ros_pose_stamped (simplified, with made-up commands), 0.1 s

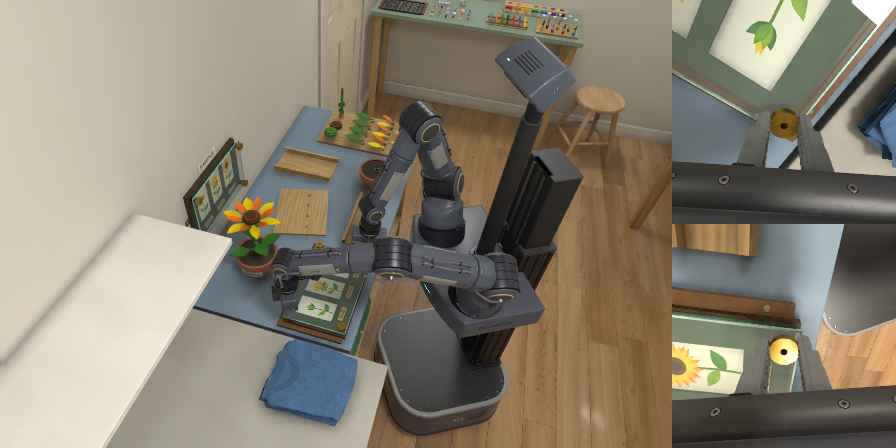R 328 -119 52, 0 0 -100, -95 30 0, 24. L 620 45 53, 0 0 -100, 2 100 0, 24. Base. Camera 697 913 1335, -17 -67 -72, -98 22 2
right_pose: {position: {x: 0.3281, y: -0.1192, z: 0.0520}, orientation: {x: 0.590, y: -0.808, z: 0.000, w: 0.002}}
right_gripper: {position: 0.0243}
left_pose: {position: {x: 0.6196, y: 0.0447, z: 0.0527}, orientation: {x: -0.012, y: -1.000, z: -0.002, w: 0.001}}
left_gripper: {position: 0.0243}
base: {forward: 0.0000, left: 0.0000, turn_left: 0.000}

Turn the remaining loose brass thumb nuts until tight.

right_pose: {position: {x: 0.3279, y: -0.1192, z: 0.0533}, orientation: {x: 0.589, y: -0.808, z: 0.002, w: -0.001}}
right_gripper: {position: 0.0353}
left_pose: {position: {x: 0.6197, y: 0.0446, z: 0.0545}, orientation: {x: -0.012, y: -1.000, z: -0.002, w: -0.003}}
left_gripper: {position: 0.0353}
base: {forward: 0.0002, left: 0.0000, turn_left: 0.000}
